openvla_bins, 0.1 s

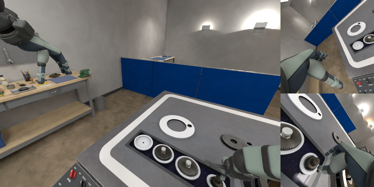R 368 359 526, 0 91 42, 59 -34 73, 23, tips 12 15 104, 13 64 105, 5 37 62, -9 34 55. L -264 -56 368, 0 91 42, -22 41 -88, 81, tips 13 10 103, 18 -89 104, 3 -89 105, -11 -90 102. Base. Camera 642, 0 -91 -42

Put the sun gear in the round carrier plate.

127 132 130 128 128 128 72 128 128 128 128 128 128 128 128 128 128 128 128 128 128 128 128 128 128 255 128 128 128 128 128 128 128 128 128 128 128 128 128 128 128
